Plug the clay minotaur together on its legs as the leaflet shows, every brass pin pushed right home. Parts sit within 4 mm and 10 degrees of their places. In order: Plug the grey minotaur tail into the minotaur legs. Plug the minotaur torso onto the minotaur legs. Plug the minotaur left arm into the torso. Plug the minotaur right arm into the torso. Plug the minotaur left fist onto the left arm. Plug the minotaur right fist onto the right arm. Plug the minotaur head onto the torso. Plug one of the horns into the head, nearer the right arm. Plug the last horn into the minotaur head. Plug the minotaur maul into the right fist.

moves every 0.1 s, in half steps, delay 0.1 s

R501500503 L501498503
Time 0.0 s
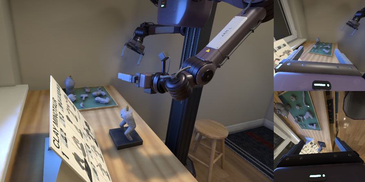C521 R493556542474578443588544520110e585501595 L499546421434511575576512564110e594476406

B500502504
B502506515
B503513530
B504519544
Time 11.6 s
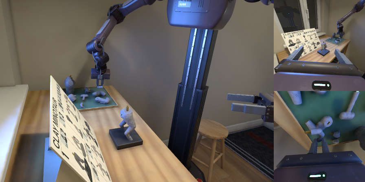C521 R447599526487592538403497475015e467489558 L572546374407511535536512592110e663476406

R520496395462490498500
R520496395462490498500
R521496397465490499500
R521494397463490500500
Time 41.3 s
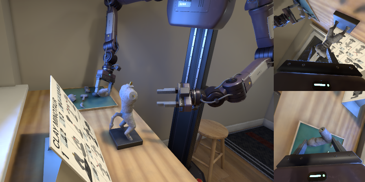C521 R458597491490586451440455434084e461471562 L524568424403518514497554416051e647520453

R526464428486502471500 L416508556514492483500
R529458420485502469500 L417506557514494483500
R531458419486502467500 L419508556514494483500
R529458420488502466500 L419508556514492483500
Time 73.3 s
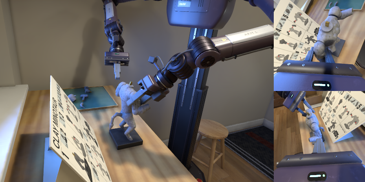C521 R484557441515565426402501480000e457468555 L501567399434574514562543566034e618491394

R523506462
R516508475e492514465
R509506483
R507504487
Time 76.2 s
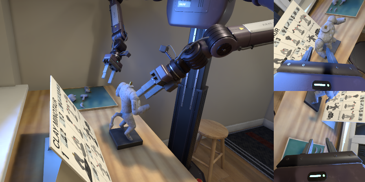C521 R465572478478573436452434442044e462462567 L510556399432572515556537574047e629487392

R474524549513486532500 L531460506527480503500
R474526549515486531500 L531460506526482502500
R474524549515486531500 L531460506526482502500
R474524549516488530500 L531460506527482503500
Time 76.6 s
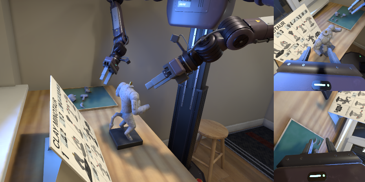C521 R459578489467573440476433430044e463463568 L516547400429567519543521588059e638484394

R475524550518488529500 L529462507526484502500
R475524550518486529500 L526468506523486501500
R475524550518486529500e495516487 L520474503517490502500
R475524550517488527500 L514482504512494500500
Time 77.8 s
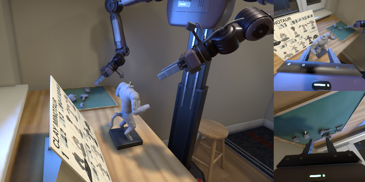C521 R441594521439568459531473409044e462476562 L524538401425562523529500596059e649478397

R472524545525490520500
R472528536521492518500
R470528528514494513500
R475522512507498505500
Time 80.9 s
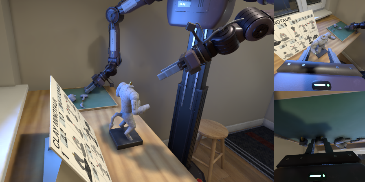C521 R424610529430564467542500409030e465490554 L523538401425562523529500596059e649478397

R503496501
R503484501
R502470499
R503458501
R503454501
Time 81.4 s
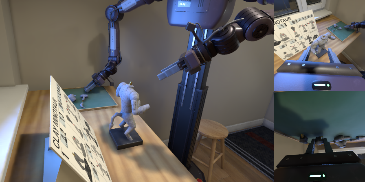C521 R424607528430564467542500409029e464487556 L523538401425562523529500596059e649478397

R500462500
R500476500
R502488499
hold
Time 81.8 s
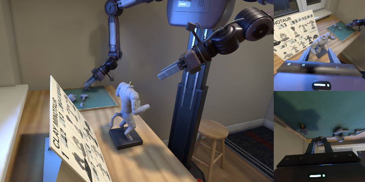C521 R424599529431564467542500409029e463480559 L524538401425562523529500596059e649478397

R501498502
hold
hold
hold
R503498501479520491500
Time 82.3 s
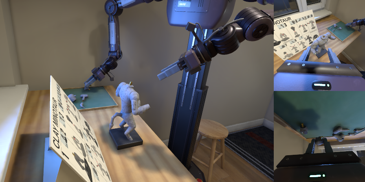C521 R424599528431564467542500409029e463480559 L523538401425562523529500596059e649478397

R503498501457540480500
R503498501445550475500
R503498501439556472500
R503498501435560470500
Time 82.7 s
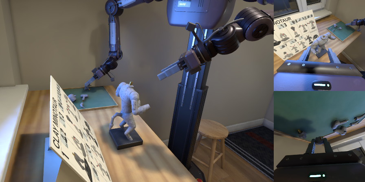C521 R424599529430564467517470406029e463480561 L523538401425562523529500596059e649478397

R503498501434560468500
R502498499435560470500
R502498499435560470500
R503498501435560470500
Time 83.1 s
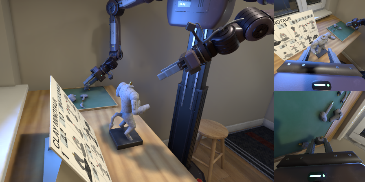C521 R424599529430564467466431436029e465480563 L523538401425562523529500596059e649478397

R504498503435560470500e501498502
R503498501435560470500
R502498499435560470500
R503498501435560470500
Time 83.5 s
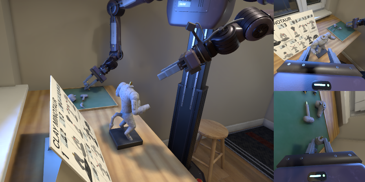C521 R424599528430564467433426499029e465480564 L523538401425562523529500596059e649478397

R503498501435558470500
R503498501442554473500
R503498498451544477500
R511500487469522481500
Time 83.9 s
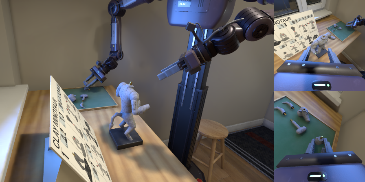C521 R424599529430564467431452554029e467481566 L523538401425562523529500596059e649478397

R519502473487502484500
R529502454492490482500
R539504439491486475500
R546504431489484472500
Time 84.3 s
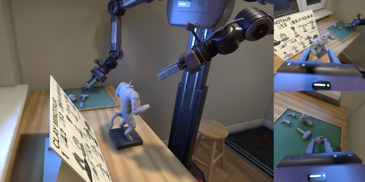C521 R428600522438568462432477570029e466479566 L523538401425562523529500596059e649478397

R552504428488484470500
R551502431490484469500e490492490
R551502431492482470500e488492486
R553500434492484470500
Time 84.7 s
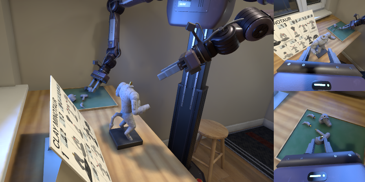C521 R438601507459576449421499562029e464476565 L523538401425562523529500596059e649478397

R555498438491484468500
R552496441493484467500
R550496442496484468500
R552494446496486468500
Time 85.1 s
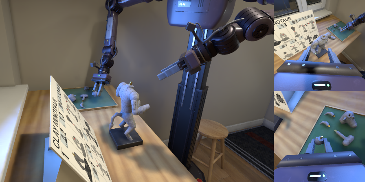C521 R449601492485580441417522551029e463476563 L523538401425562523529500596059e649478397

R552490449496486468500
R555488451496484468500
R557484455498484467500
R556482457499486469500
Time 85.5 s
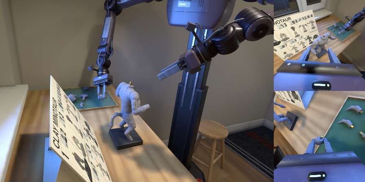C521 R459600482509579439419542542029e462478559 L523538401425562523529500596059e649478397

R555480458499484469500
R556478460499484469500e490514462
R555474463500484468500
R554472465500484468500
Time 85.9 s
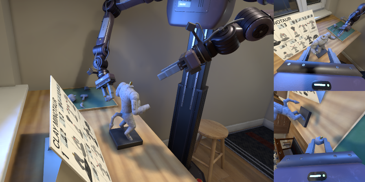C521 R473596471538571441429563531029e460481553 L524538401425562523529500596059e649478397

R555470467500484468500
R554468470501484470500
R554464470503484469500
R552460471503484469500
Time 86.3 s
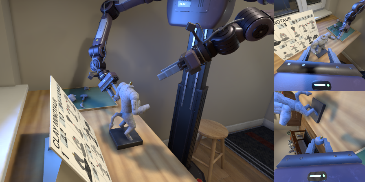C521 R485589463561559448444579524029e459485545 L523538401425562523529500596059e649478397

R552456474501484470500
R550454475502484467500
R550450475502484467500
R546446477503484469500
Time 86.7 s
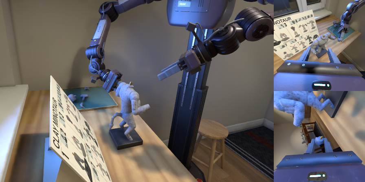C521 R496580457580542457462591520029e459488535 L524538401425562523529500596059e649478397

R543444478503484469500
R538444481502486471500
R531450483503488476500
R518460479501492481500
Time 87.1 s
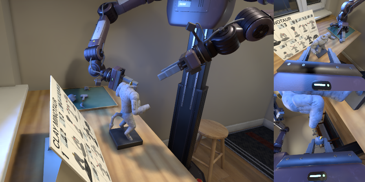C521 R506568451592523468483597519029e459489525 L524538401425562523529500596059e649478397

R507474476500494488500
R497490481
R489502488
R491504496
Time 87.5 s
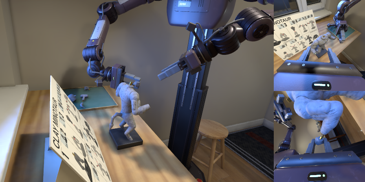C521 R507562446595514473491598519029e460489518 L524538401425562523529500596059e649478397

hold
hold
hold
hold
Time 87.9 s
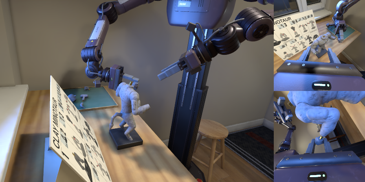C521 R506563445595514473491598519029e460490516 L524538401425562523529500596059e649478397

hold
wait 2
R500500504
hold
hold
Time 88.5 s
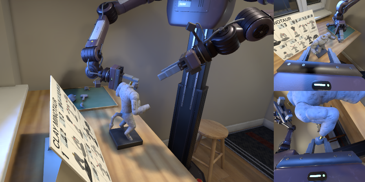C521 R506563446595514473491598519029e460490516 L524538401425562523529500596059e649478397

hold
R500498496497502502500
R497500490495504503500
R495502491497502502500
R493504495
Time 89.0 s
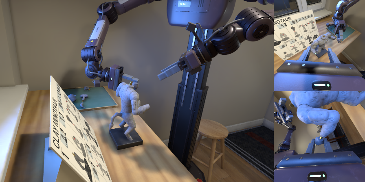C521 R505563445595514472490598518029e460490517 L524538401425562523529500596059e649478397

R494502497
R496502497
R499500498
hold
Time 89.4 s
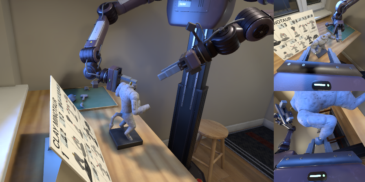C521 R504564443595515471490598517029e460490514 L524538401425562523529500596059e649478397

hold
hold
hold
R505496504497498504500
R509496509498498505500
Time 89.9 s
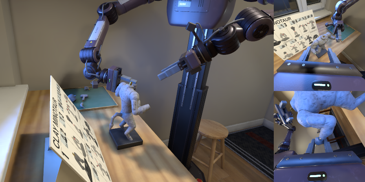C521 R504564443595515471490598517029e461490514 L524538401425562523529500596059e649478397

R509496509500498504500
R507496508
hold
hold
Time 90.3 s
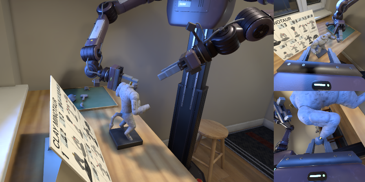C521 R505563444595517472487598516029e460489516 L524538401425562523529500596059e649478397

R502500503
hold
hold
hold
R497498499501500497500
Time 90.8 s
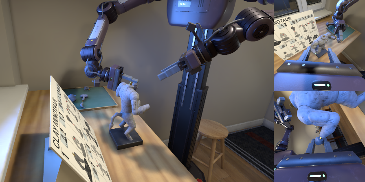C521 R505564444595517472487598516029e460489516 L524538401425562523529500596059e649478397

R493500495502500495500
R494502494502500495500
R496502497
hold
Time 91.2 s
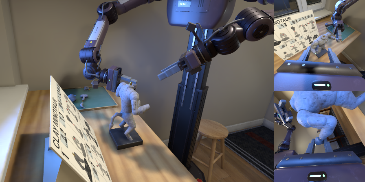C521 R504564443595515473490598517029e461490513 L524538401425562523529500596059e649478397

hold
hold
hold
hold
R497500499500502500500
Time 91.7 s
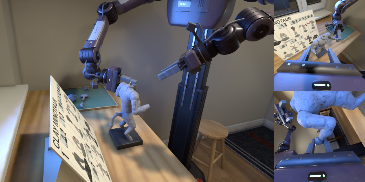C521 R503564443595515473490598517029e461490513 L524538401425562523529500596059e649478397

R494502497
R494502497
R496502497
hold
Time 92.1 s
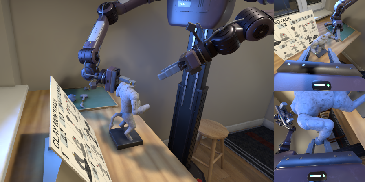C521 R502565442595514472490598518029e461490512 L524538401425562523529500596059e649478397

hold
R501498502
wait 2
R503498501501502502500
R503498501502504503500
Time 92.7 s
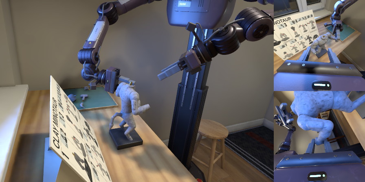C521 R502565442595514472490598518029e461490511 L524538401425562523529500596059e649478397

R503498501
R504498500501502502500
R504500500502504503500
hold
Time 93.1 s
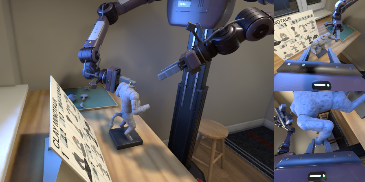C521 R502565442594517470489597520029e461490513 L524538401425562523529500596059e649478397

R501498502499502503500
R502498503
R502498503500500500500
hold
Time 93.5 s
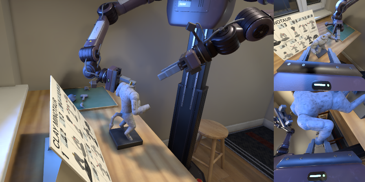C521 R502565442593519468487597520029e460490516 L524538401425562523529500596059e649478397

hold
hold
hold
R501498502500500500513 L510498494497496499500
L523498483494490501500
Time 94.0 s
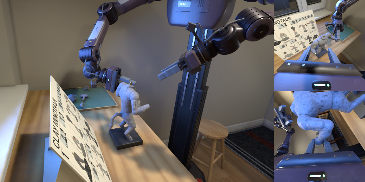C521 R502565442593518469488597520029e460490515 L524538401425562522529501596059e649478397

L537498468489486501500
L550500458485482502500
L556498453482478501500
L554498454482478501500
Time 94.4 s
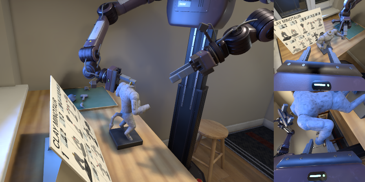C521 R502565442593518469488597520042e460490515 L533538393422563507517510598059e657473400

L545498461485482502500
L536498471489486501500
L525498479494490501500
L515498490496494500500
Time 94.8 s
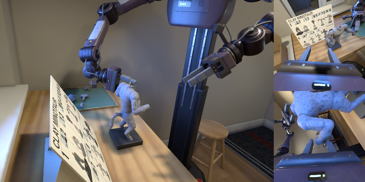C521 R502565442593518469488597520042e461490515 L541537385422562492505519598059e665466404

L508500498
R500498504 L503500501498500501500
R487496510
R471494514
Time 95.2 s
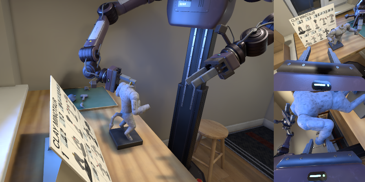C521 R502565442593518469488597520042e460490515 L543538383422562488502521598059e666465405

R455496525505502504500e486476508
R444500540510504510505
R448508550514506517500
R457516554520508523506
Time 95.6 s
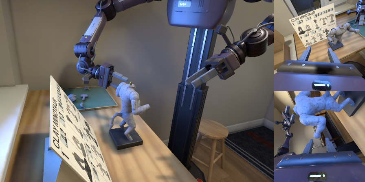C521 R491565448591525468483595526042e457486518 L543538383422561489502521598059e666465405

R461520558523510526500
R464522559523512526500
R466522558521512525500
R466522558521514525500
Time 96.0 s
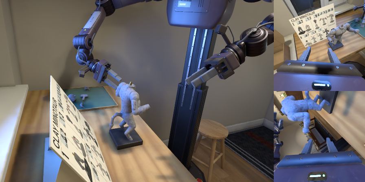C521 R482570461581548467468584543048e454479531 L543538383422561488503521598059e666465405

R463522557521514525500
R464522559521514525500 L501498502
R464522559521516525500
R464522559519516526500
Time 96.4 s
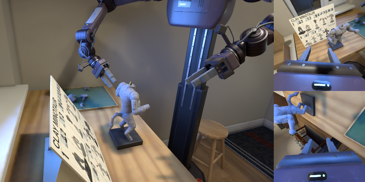C521 R475574472568565468460571558048e455474544 L543538383422562488503521598059e666465405

R464520559517516527500
R464520559517518527500
R464520559517518527500
R464520559516518525500
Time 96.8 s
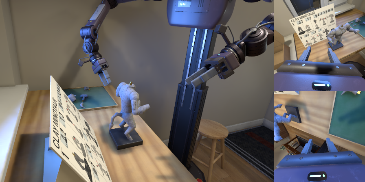C521 R467579485549582470456553573048e457469555 L543537383422561488503521598059e666465405

R462518560515520526500
R462518560515520526500
R462518560513520527500
R462518560513520527500
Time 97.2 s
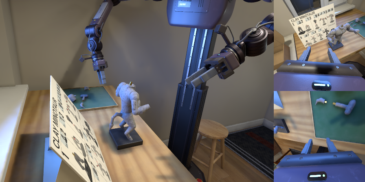C521 R457584500524594476460532586048e460464562 L543537383422562488503521598059e666465405

R462518560511520528500
R464518559511520528500
R462516560509522529500
R462514560508522527500
